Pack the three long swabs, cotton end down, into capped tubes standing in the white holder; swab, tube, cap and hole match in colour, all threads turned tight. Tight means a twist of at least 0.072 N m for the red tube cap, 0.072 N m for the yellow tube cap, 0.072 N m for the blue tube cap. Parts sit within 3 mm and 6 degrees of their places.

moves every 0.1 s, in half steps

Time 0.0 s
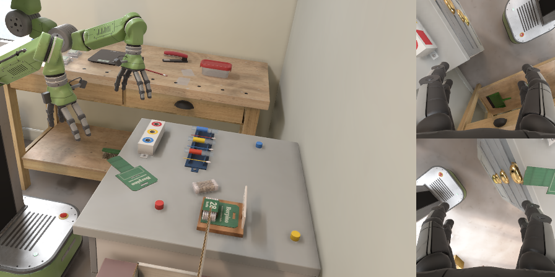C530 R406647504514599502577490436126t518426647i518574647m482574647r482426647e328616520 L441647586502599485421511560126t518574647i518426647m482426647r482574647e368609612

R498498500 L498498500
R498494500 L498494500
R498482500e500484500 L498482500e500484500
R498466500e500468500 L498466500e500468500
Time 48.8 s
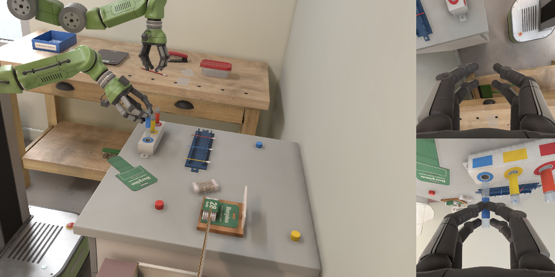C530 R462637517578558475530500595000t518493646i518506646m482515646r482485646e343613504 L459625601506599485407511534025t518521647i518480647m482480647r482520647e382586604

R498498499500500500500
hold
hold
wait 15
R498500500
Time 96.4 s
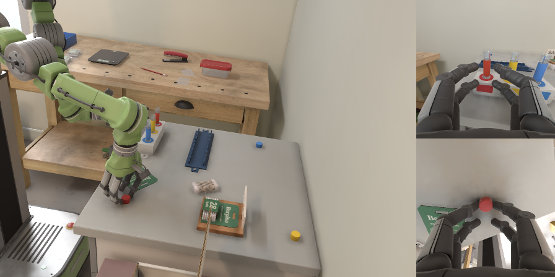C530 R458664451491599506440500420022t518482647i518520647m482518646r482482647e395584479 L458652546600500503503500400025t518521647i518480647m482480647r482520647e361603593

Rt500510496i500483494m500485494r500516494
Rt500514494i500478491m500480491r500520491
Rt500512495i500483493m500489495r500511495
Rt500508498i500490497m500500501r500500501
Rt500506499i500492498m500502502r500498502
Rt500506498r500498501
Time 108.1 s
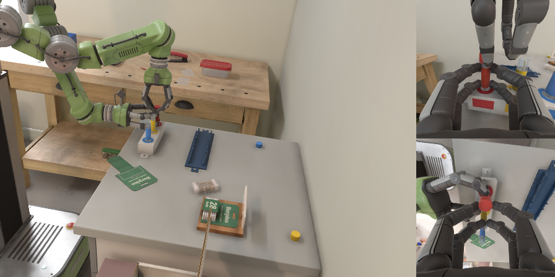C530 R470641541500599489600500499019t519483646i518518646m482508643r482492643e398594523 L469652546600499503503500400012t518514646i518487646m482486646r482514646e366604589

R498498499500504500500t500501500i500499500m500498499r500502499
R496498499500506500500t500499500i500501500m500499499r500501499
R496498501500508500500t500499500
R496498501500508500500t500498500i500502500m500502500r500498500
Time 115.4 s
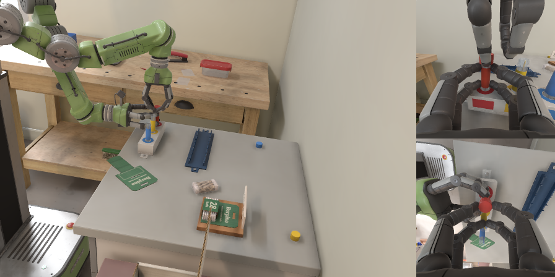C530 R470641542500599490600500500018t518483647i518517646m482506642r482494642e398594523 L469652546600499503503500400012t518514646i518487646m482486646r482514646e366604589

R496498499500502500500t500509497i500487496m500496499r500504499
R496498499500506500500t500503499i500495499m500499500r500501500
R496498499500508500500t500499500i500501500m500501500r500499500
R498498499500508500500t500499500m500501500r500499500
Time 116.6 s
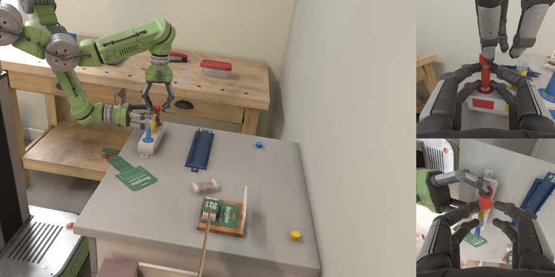C530 R470638542502599490598500521031t518476647i518523647m482521646r482479646e398593523 L469652546600499503503500400012t518514646i518487646m482486646r482514646e366604589

R512494506500392500500
R510498508500392500500
R509498510500392500500m500501500
R505498513500390500500
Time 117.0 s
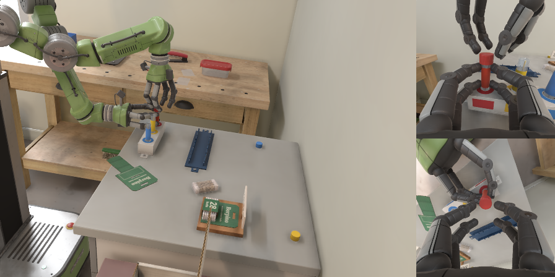C530 R473638544508599494553500585031t518476647i518523647m482523647r482477647e397593523 L469652546600499503503500400012t518514646i518487646m482486646r482514646e366604589

R501500514500390500500
R499498515502390500500
R497498513500392500500
R495500514500392500500
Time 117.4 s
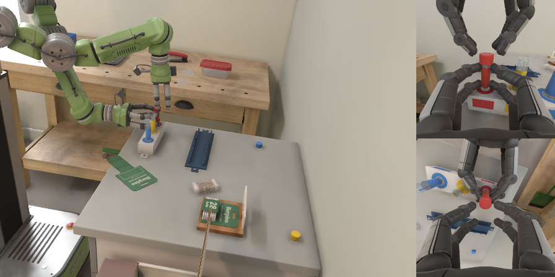C530 R474638547510600502475500597031t518476647i518523647m482523647r482477647e396592522 L469652546600499503503500400012t518514646i518487646m482486646r482514646e366604589

R491500512500390500500
R488498511500390500500
R486498509500390500500
R483500508500392500500
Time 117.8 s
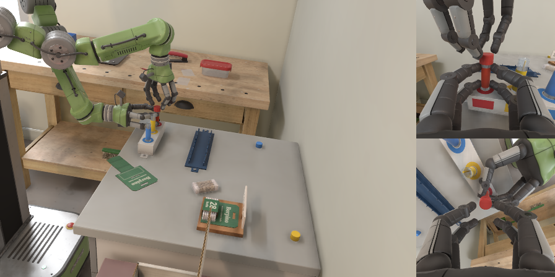C530 R472638550505600509412500548031t518476647i518523647m482524647r482477647e396590521 L469652546600499503503500400012t518514646i518487646m482486646r482514646e366604589

R482504504500392500500
R484508502502394500500
R485510499502414500500
R489508498500440500500
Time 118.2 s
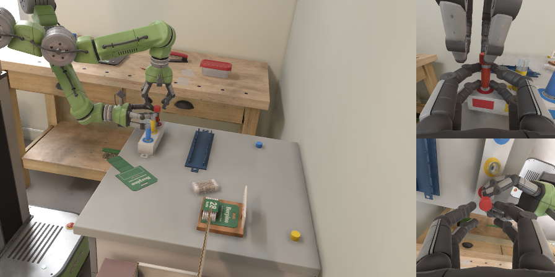C530 R469640550497599510403500477031t518476647i518523647m482524647r482477647e397588521 L469652546600499503503500400012t518514646i518487646m482486646r482514646e366604589

R493504497500468500500
R496500499500488500500
R496500499500496500500
hold
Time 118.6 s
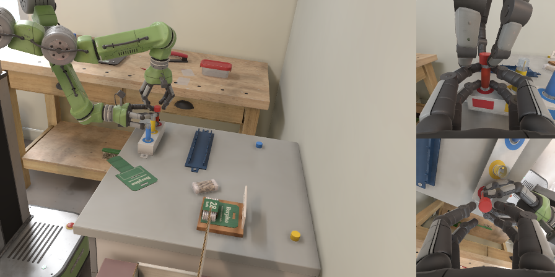C530 R468641550496599510407500462031t518476647i518523647m482524647r482477647e397587521 L469652546600499503503500400012t518514646i518487646m482486646r482514646e366604589

R498498500
hold
Re498484499
hold
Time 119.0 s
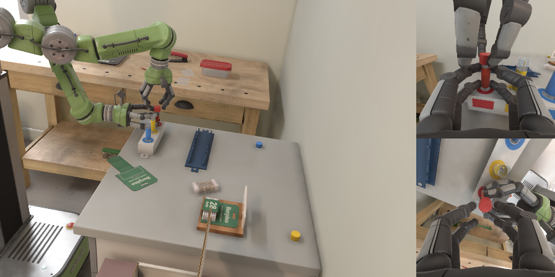C530 R468641550496599510407500462031t518476647i518523647m482524647r482477647e397586521 L469652546600499503503500400012t518514646i518487646m482486646r482514646e366604589

hold
Rt500504500i500496500m500497500r500503500 Lt500488495i500517493m500519491r500481492
Rt500506500i500494500m500495500r500505500 Lt500483492i500525488m500527486r500474487
Rt500506500m500495500r500505500 Lt500482492i500526487m500528485r500473486
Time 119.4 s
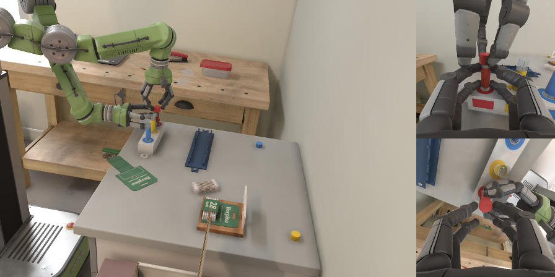C530 R468641550496599510407500462023t518481647i518519647m482520647r482480647e397586521 L469652546600499503503500400011t518514646i518487646m482487646r482513646e366604589

Rt500506500i500494500m500495500r500506500
Rt500501500i500499500m500495500 Lt500482491r500472485
Rt500508496i500488495m500490496r500510496
Rt500515493i500477489m500481491r500519491
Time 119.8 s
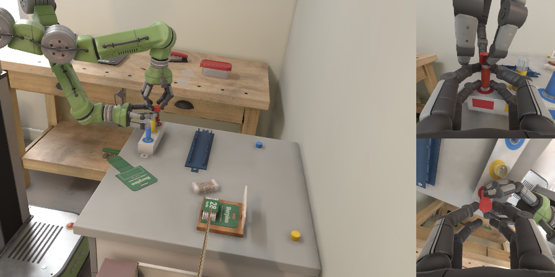C530 R468641550496599510407500462019t518483647i518517647m482512645r482488645e397586521 L469652546600499503503500400011t518514645i518487646m482487646r482513646e366604589

Rt500519492i500473487m500478489r500522489
R498498499500504498500t500520491i500472486m500483491r500517491
R500498500500520498500i500471486
R504498501500544500500r500515492
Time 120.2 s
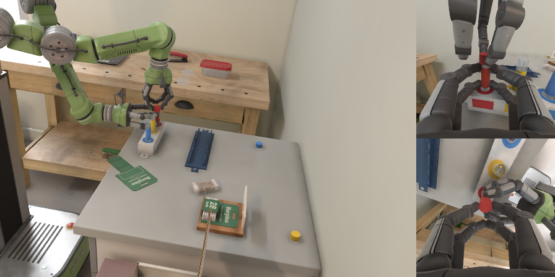C530 R468641550497599510405500468017t518484646i518517646m482506642r482495642e397587521 L469652546600499503503500400011t518514645i518487646m482487646r482513646e366604589

R508498500500572500500
R510498498500592500500
R509498496502600500500
R511498495502604500500
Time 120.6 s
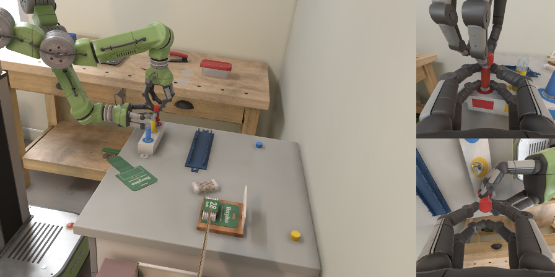C530 R471641550504599510407500538017t518484646i518517646m482506642r482495642e396590521 L469652546600499503503500400011t518514645i518487646m482487646r482513646e366604589

R508498492500604500500
R508498490500604500500
R506498488500604500500
R503498487500604500500
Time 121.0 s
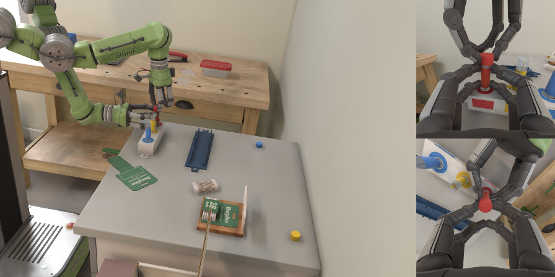C530 R474641547510599505460500592017t518484646i518517646m482506642r482495642e395593521 L469652546600499503503500400011t518514645i518487646m482487646r482513646e366604589

R501498487500602498500
R499498486500602500500
R494498485502604500500
R493498487502604500500
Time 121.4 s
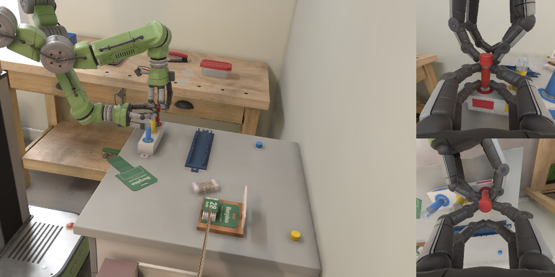C530 R473641544511599497535499594017t518484646i518517646m482506642r482495642e395594522 L469652546600499503503500400011t518513645i518487646m482487646r482513646e366604589

R491498488500604500500
R489498488500604500500
R488498491500604500500
R486498493500600500500
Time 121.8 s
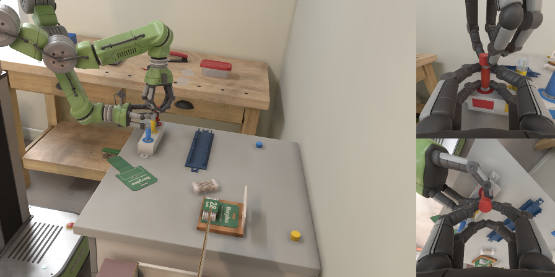C530 R472641542505599490590499544017t518484646i518517646m482506642r482495642e396594523 L469652546600499503503500400011t518513645i518487646m482487646r482513646e366605589

R487498497500582500500
R489498498502560500500
R494498499500532500500
Lt500484493i500528485m500529484r500474487
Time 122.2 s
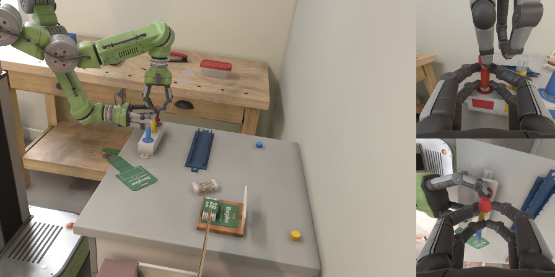C530 R470641542502599489600499509017t517483646i518517646m482506642r482495642e397594523 L469652546600499503503500400011t518512645i518486647m482486646r482512645e366604589

R498498499
hold
Rt501515493i499478490m500489494r500511494 Lt500488495i500522490m500523489r500480491
R498496499501502498500t500505498i500492497m500496498r500504498 Lt500496498i500508497m500508497r500493497
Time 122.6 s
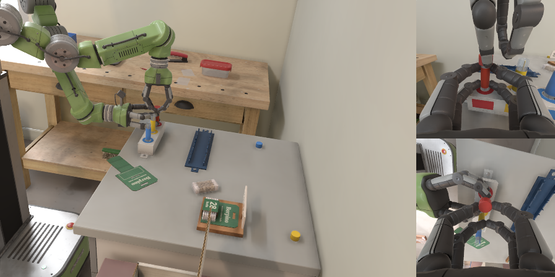C530 R470641542501599489600500509018t518483646i518517646m482506642r482495642e397594523 L469652546600499503503500400011t518513645i518486647m482486647r482513645e366605589

Rt500499500i500501500m500501500r500499500 Lt500501500i500499500m500499500r500501500
R498496499500504500500t500499500i500501500m500501500r500499500 Lt500501500i500499500m500499500r500501500
Rt500499500i500501500m500502500r500498500 Lt500501500i500498500m500499500r500501500
R498498500500504500500t500498500i500502500m500502500r500498500 L496500499t500502500i500498500m500498500r500502500
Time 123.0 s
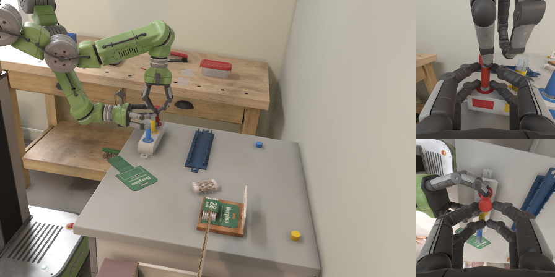C530 R470641541501599489600499506022t517481647i518519647m482508642r482493642e397594523 L468652546600499503503500400016t518515645i518484647m482483647r482515646e366604589

Rt500494500i500505500m500508501r500492501 Lt500503500i500497500m500497500r500503500
R496496501500502500500t501493500i500508500m500513503r500486503 Lt500503500r500503500
R496496499500502500500t501495500i500506500m500514504r500486504 Lt500501500
R496498499500502500500i500503500m500511503r500489503 Lt500499500
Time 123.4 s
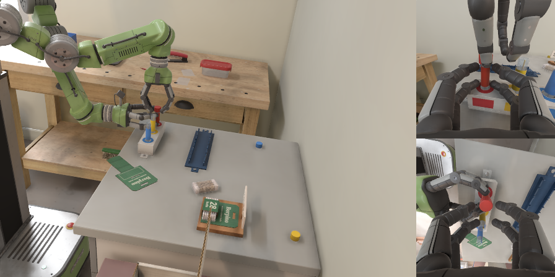C530 R470640542501599489600499505036t518474647i518526647m482521645r482479646e397594523 L468652546600499503503500400021t518518645i518481647m482481647r482517646e366605589

Rr500493502
hold
L498498500
Rm500501501r500499500
R498496499i500499500r500501500 Lt500501500i500498499m500499499
R496488493t500504499i500494498m500495499r500506498 L492498500t500502500r500502500
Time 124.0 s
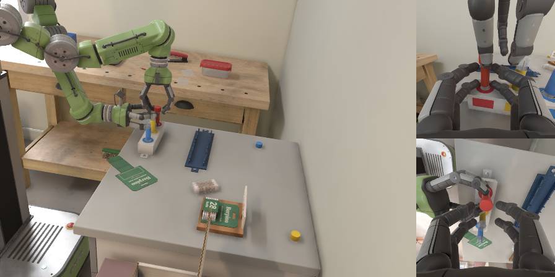C530 R470640542501599489600499504036t518474647i518526647m482526647r482474647e397594523 L468652546600499503503500400020t518517645i518481647m482481647r482518646e365604589

R494476485500496500500t500501500i500499500m500499500r500501500 L485498499t500503501r500502501
R489458463500484498500 L475498498t500503501m500499500r500502501
R482444441498470499500 L464496496
R472440416495448497500 L459490493500500500500
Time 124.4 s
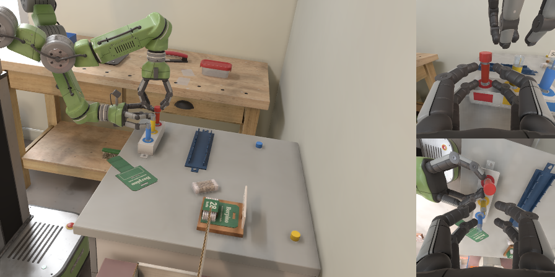C530 R468632534504599489599498516033t518475647i518524647m482524647r482476647e395593520 L464652546600500503503500400025t518520646i518479646m482480646r482520647e363604591

R467442395493430497500 L462478486
R466450381489422498500 L470462478
R466456374485420499500 L480448468
R468464372484424500500 L489438463
